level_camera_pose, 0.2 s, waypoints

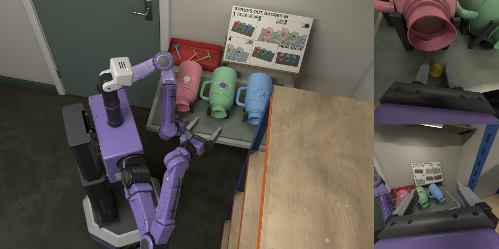R 132 1295 822, 58 7 81, 81 -20 -56, 94. L 44 1746 1152, 36 59 73, 90 0 -44, 35. Base. Camera 1777, 3 84 54, 100 -4 0
R533824456558507581581480444094 L511937538536559573590500456035 B500500500

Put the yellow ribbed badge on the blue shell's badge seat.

L519922533547559566581500442025
